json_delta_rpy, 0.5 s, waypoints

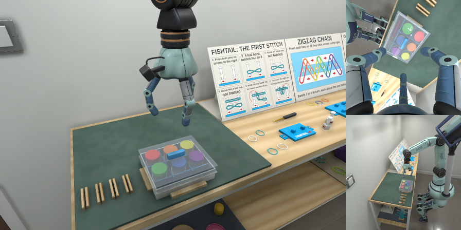R 343 157 203, -4 1 -100, 100 0 -4, 84, tips 0 -50 146, 43 25 147, -43 25 146. Base. Camera -40 334 440, 79 -35 -51, -41 -91 0

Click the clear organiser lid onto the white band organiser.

{"done": true}
